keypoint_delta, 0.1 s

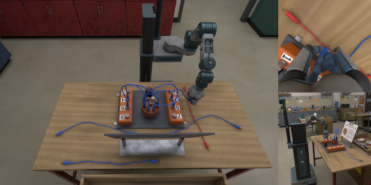R 379 926 661, -4 100 7, -1 7 -100, 10, tips 0 -16 160, -15 0 130, 0 13 156, 23 0 97. Base. Camera 990, 0 78 62, 100 0 0

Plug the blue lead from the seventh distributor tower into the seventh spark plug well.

R518488487430490480433488501t500516493i498500498m500481489r501500502 B500500500
